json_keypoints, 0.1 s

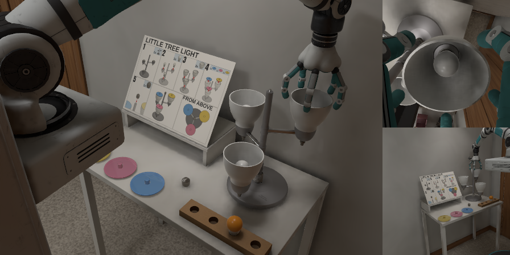R 689 -305 358, 0 0 -100, -72 -70 0, 123, tips 0 -69 147, 66 -22 147, 41 57 147, -41 56 146, -66 -21 147. Base. Camera -235 -526 845, 69 46 -55, 56 -83 0
{"arm": {"points": [689.1, -305.4, 477.8, 740.4, -255.3, 357.8, 637.8, -355.4, 357.7], "thumb": [0.0, -69.4, 146.8], "index": [66.3, -21.6, 146.5], "middle": [41.2, 56.6, 146.7], "ring": [-41.0, 56.3, 146.2], "little": [-65.8, -21.4, 146.5]}, "base": [0.0, 0.0, 0.000]}

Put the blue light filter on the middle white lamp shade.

{"arm": {"points": [688.7, -305.1, 498.3, 740.1, -254.8, 378.4, 637.3, -355.1, 378.3], "thumb": [0.0, -69.6, 146.7], "index": [66.2, -21.5, 146.5], "middle": [41.1, 56.6, 146.7], "ring": [-41.5, 57.0, 146.0], "little": [-66.7, -21.9, 146.4]}, "base": [0.0, -0.1, 0.000]}
